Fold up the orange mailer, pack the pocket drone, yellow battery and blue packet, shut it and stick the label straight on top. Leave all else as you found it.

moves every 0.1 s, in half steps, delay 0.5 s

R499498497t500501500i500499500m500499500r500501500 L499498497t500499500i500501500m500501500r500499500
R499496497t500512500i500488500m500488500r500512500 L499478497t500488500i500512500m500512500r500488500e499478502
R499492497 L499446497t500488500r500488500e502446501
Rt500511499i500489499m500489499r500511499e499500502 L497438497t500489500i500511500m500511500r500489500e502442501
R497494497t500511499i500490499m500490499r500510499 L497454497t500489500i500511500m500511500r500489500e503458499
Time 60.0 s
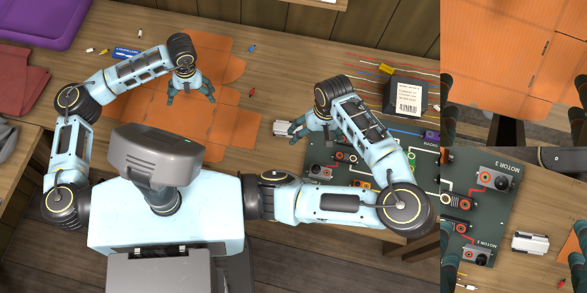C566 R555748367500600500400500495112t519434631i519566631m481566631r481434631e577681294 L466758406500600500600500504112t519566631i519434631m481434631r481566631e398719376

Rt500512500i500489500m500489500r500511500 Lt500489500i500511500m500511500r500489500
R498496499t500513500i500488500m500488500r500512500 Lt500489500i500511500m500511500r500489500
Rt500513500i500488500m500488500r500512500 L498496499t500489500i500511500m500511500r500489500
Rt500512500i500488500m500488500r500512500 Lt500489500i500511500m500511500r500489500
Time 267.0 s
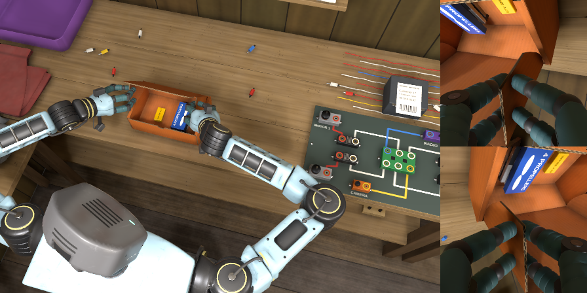C566 R472760394471559576406469488000t518496630i519511631m481510631r481495630e549727307 L418761410567545559427523565000t519505631i519490632m481492632r481506630e322722330

hold
Rt500505498i500487494m500488494r500506498 Lt500493497i500519491m500518491r500493497
Rt500502499i500496498m500496498r500502499 Lt500494498i500516492m500516492r500495498
Rt500499500i500501500m500501500r500499500e499510497 Lt500495498i500514493m500514493r500497499
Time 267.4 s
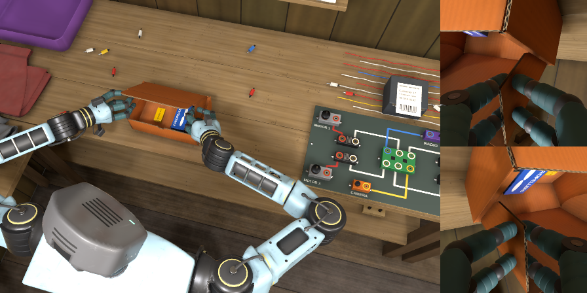C566 R471763392468549581406473480000t518496629i519511631m481511631r481495629e551735302 L417764408573535559433518572000t519505631i519490632m481491632r481506630e321724327

Rt500497500i500503500m500503500r500496500 Lt500495499i500513494m500513494r500498500
Rt500494500i500504499m500504499r500494500 Lt500496499i500512495m500512495
Rt500479501i500516499m500516499r500480501 Li500511495m500511495r500498500
Rt500471501i500519500m500519500r500474501 Lm500510496
Rt500480501i500514500m500515500r500480501 Lt500496499i500510496r500499500
hold
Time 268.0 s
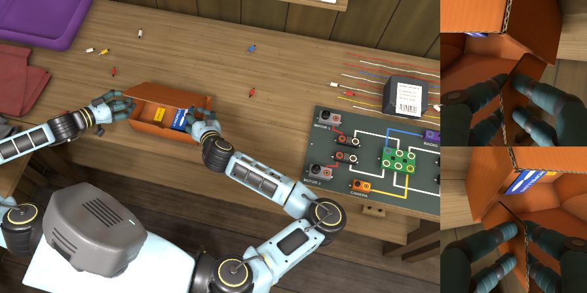C566 R471763392468549581406473479002t518495629i519513632m481513632r481495630e550737301 L417764407573535559433518572000t519506631i519490632m481491632r481507630e321724327

Rt500499500m500503500 Lm500510496
Li500509496m500509496
hold
Re497510497
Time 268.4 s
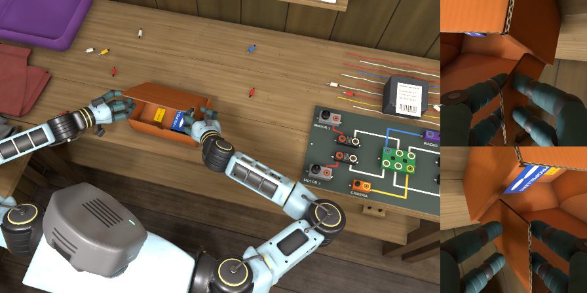C566 R471763392468549581406472479033t518476631i519525631m481525631r481479631e550737301 L417764407573535559433518572000t519506631i519490632m481491633r481507630e321724327

hold
Re496518494
R501498498501496503500
R501498496502492505500e501518485
R502496494503486510500
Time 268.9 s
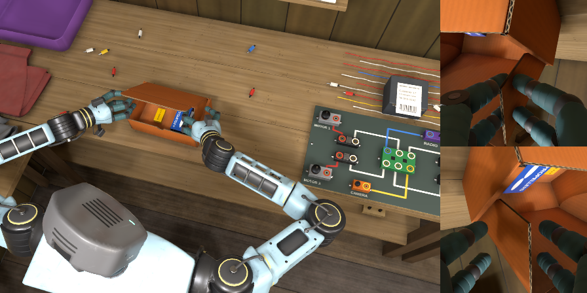C566 R471763392468549581406472479048t518468631i519532631m481532631r481468631e550737301 L417764407573535559433518572000t519506631i519490633m481490633r481507630e321724327

R502496490502482511500e511516472
R502490484503478514500e516512465
R501484475504476517500e517508462
R507478466504476517500
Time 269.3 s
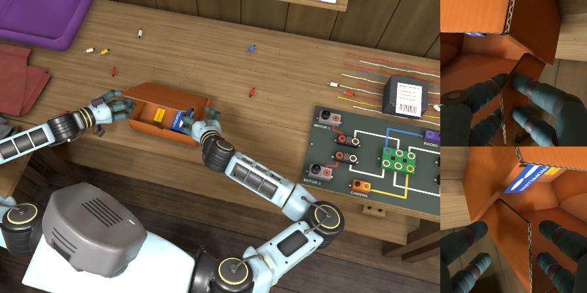C566 R471763392467549581406472479048t518468631i519532631m481532631r481468631e550739300 L417764407573535559433518572000t519506631i519490633m481490633r481507631e321724327

R512476462505480515500
R526476461503486510500
R538478463503490503500
R538476468517478485500
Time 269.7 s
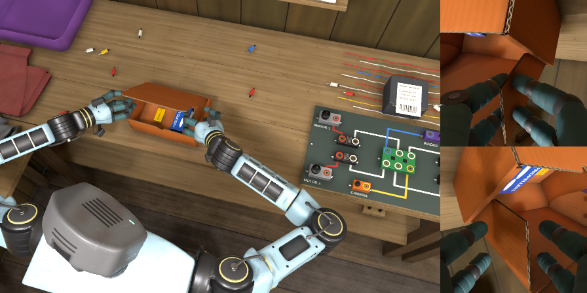C566 R471763390457545578411467470048t518468631i519532631m481532631r481468631e552741296 L417764407573535559433518572000t519506631i519490633m481490633r481507631e321724327

R533472476532464467500
R524468481543452454500
R523464485550448448500
R518462488552446447500
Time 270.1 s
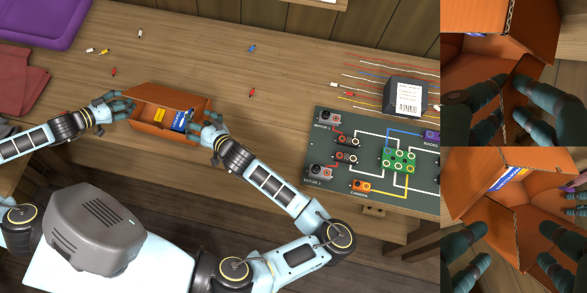C566 R473759384444539573418461458048t518468631i519532631m481532631r481468631e557737287 L417764407573535559433518572000t519506631i519490633m481490633r481507631e321724327

R514460491552446447500
R507458494552444447500
R498454499551444447500
R487452506551444445500
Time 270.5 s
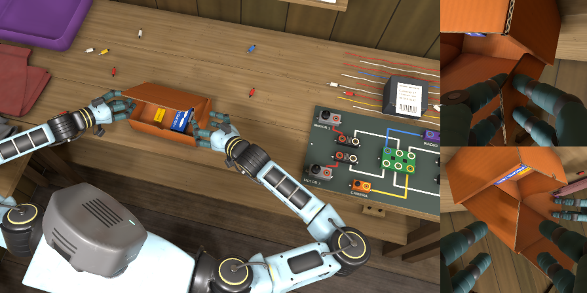C566 R478754380437538567424484437048t518468631i519532631m481532631r481468631e561728283 L417764407573535559433518572000t519506631i519490633m481490633r481507631e321724327

R473450513550446448500
R445462522540456458500
R415474532528470472500
R394490536517484485500e453494593
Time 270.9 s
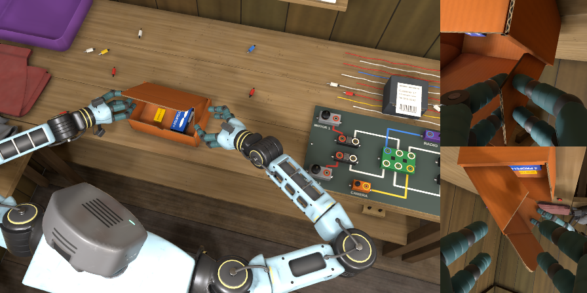C566 R481749379430540560444521420048t518468631i519532631m481532631r481468631e562726282 L417764407573535559433518572000t519506631i519490633m481491633r481507631e321724327

R384502541e444488596
R381508542e436492593
R387512542
R420510529
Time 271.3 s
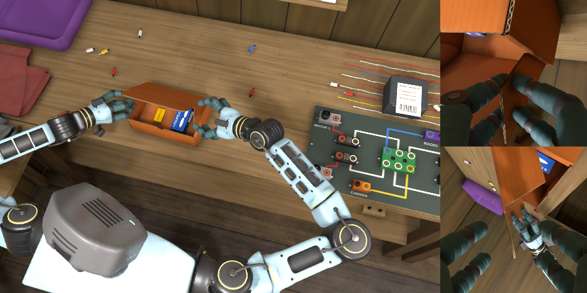C566 R477741381426546549480555419048t518468631i519532631m481532631r481468631e559726290 L417764407573535559433518572000t519506631i519490633m481491633r481507631e321724327

R456506515
hold
R498500499
hold
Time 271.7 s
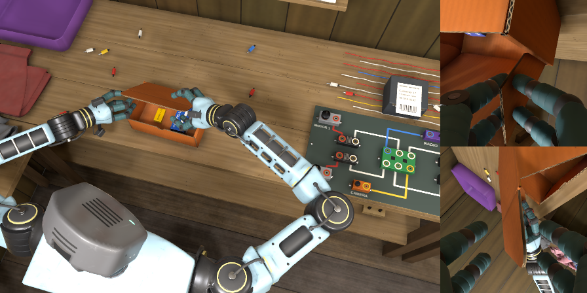C566 R458741387426548547490561422048t518468631i519532631m481532631r481468631e551724306 L417764407573535559433518572000t519506631i519490633m481490633r481507631e321724327

hold
hold
hold
Le500514496
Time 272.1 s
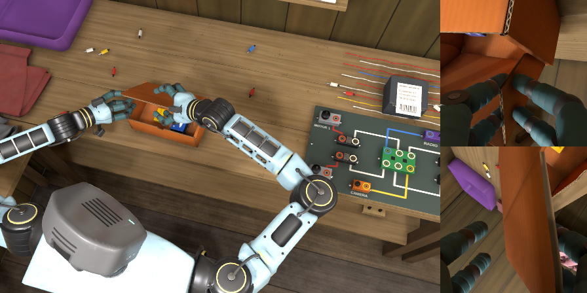C566 R448742392426548547490561422048t518468631i519532631m481532631r481468631e544724313 L417764407573535559433518572000t519506631i519490633m481490633r481507631e321724327

hold
Le500522494
Rt500504500i500495500m500495500r500505500 L503500497t500497499i500507497m500507497
Rt500512500i500488500m500488500r500512500 L508502497500508500500t500499500i500503499m500503499r500499500
Ri500488500m500488500r500512500 L506500502501512498500t500501500i500499500m500499500r500501500
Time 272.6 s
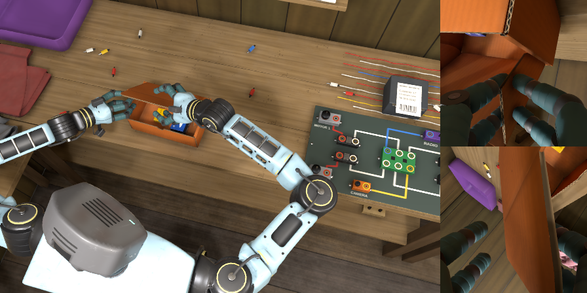C566 R448742392426548547490561422048t518468631i519532631m481532631r481468631e544724313 L417764407573535559433518572000t519506631i519490633m481490633r481507631e321724327

Rt500512500i500487500m500487500r500512500 L504498506t500503500i500497500m500497500r500503500
Rt500501500i500496499m500496499r500503499 Lt500505500i500496499m500495499r500505500
Rt500503499i500495498m500495498r500505498 Lt500516499i500487498m500487498r500516500
Rt500501500i500498499m500498499r500502499 Lt500526499i500478498m500477498r500526500
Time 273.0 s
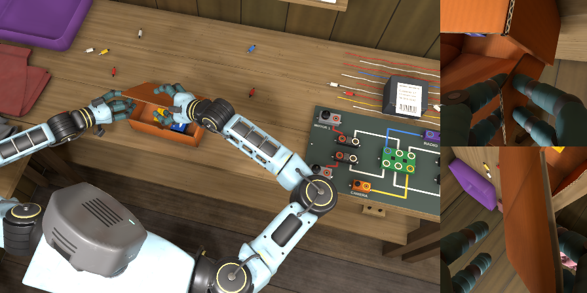C566 R448742392426548547490561422044t518470631i519530631m481530631r481470631e544724313 L417765407573535559433518572000t519506631i519490633m481490633r481507631e321726326

Rt500503499i500496499m500495499r500505499 L500498496500504500500t500531500i500472499m500472499r500531501
Rt500502500 L500498496498508499500t500521500i500480499r500522500
L498498495497514497500m500489499
L497496492497522492500
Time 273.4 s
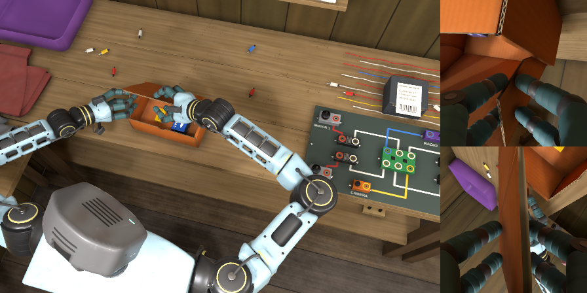C566 R448742392426548547490561422021t518481631i519518631m481518631r481481631e544724313 L418765408576534556437519575008t518510632i519486633m481486633r481511631e322725328

Rt500501500i500498500 L493490484496526488500
Rm500499500 L487484478497528486500
Rr500503500 L481480471499526487500
Rt500501500 L473478470498524489500
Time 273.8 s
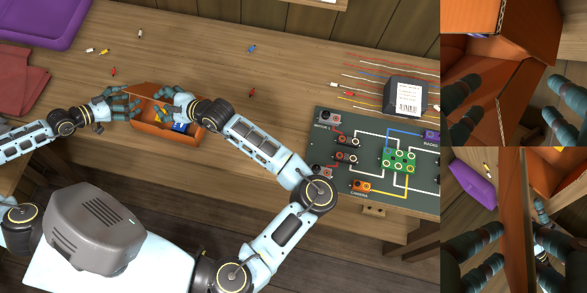C566 R448742392426548547490561422014t518484630i519514630m481513630r481483630e544724313 L417765408578535553439519577067t518542631i519459631m481458631r481541631e322725328

Rm500499500 L460480476498518493500
Rt500501500i500499500r500503499 L449482487501512498500
Rt500501500 L450486507504522519500
Rm500499500r500503499 L456492526509536542500
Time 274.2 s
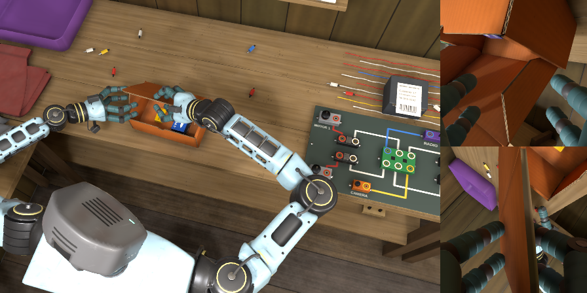C566 R448742392426548547490561422012t518484630i519513630m481513630r481484630e544724313 L415763405587531539453525584070t518543631i519457631m481457631r481543631e321728325

Rt500501500i500499500 L463498541512548563500e539526566
L468504550512552573500
Rt500501500m500499500 L481506550513554578500
Rr500503500 L497510546515554579500
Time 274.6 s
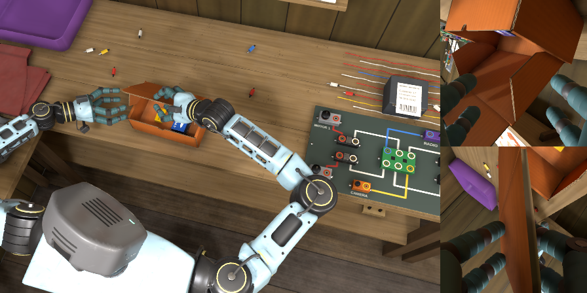C566 R448742392426548547490561422011t518485630i519512630m481512630r481485630e544724313 L409761402590529532460526588070t518543631i519457631m481457631r481543631e319726323

Ri500499500 L521516540515554579500
Rt500502499r500503499 L544522536515556579500
Rt500502500m500499500r500503499 L559526531515556579500
L566528530516554575500e634464586
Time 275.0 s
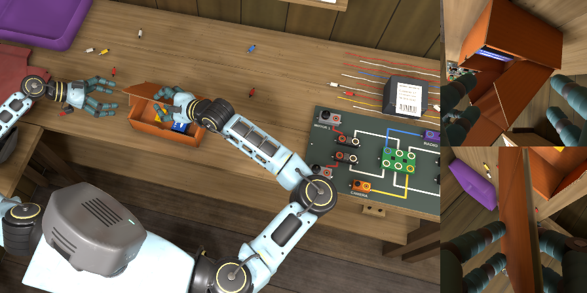C566 R448742392426548547490561422009t518486630i519511630m481511630r481485630e544724313 L402761409580560508484508598070t518543631i519457631m481457631r481543631e327729335

L555530519513540556500
L538534506509524533500
Ri500500501m500501501r500501500 L520536499
Ri500501501 L508536497
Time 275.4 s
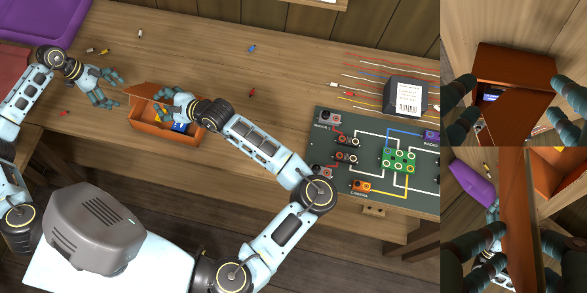C566 R448742392426548547490561422008t518486630i519510630m481510630r481486630e544724313 L405765415552585495511500599070t518543631i519457631m481457631r481543631e340729348

L503532497
L503526497
hold
L501514496
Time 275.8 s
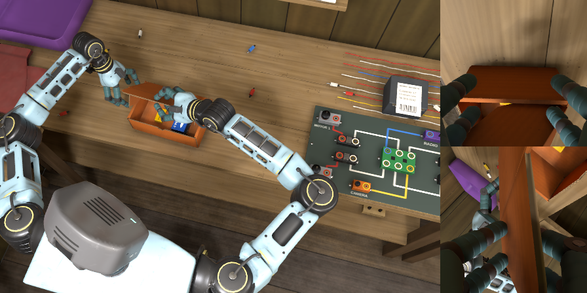C566 R448742392426548547490561422007t518487631i519510630m481510630r481487630e544724313 L413771418524597491532501595070t518543631i519457631m481457631r481543631e357725359

Lm500500501
hold
Rt500499500 L503512499
Rm500501500
